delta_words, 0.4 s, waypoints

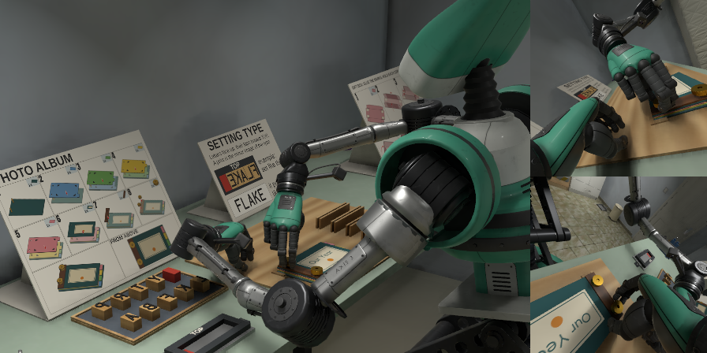R 55 701 1605, -1 100 -1, -23 -1 -97, 31, tips 15 23 124, 23 70 126, 6 69 125, -10 40 66, -21 39 59. L -41 716 1623, 32 86 39, -28 48 -83, 12, tips 15 -33 124, 21 -61 126, 4 -61 125, -12 -61 122, -28 -64 109. Base. Camera 1522, 0 31 95, 100 0 0

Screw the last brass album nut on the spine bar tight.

R left 4 down 2 ccw 56 open 1t500500500m500500500l500500500 L down 8 tipaway 0 open 17t497517502i500500500m500500500l500500500 B500500500
